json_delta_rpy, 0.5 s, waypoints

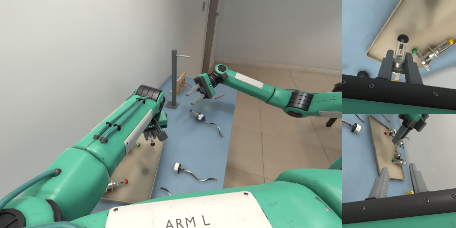R 622 196 970, -33 91 -25, 38 36 85, 36. L 535 419 905, 26 -1 -97, 9 100 1, 20. Camera 102 514 1353, 73 -30 -62, -39 -92 -1

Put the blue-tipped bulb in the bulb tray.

{"right": {"position": {"x": 0.1, "y": 0.0, "z": -0.1}, "rotation": {"roll": 0.1, "pitch": -0.1, "yaw": -0.1}}, "left": {"position": {"x": -29.6, "y": 66.9, "z": -10.7}, "rotation": {"roll": -0.6, "pitch": 0.0, "yaw": 35.0}, "grip": 0.00}}
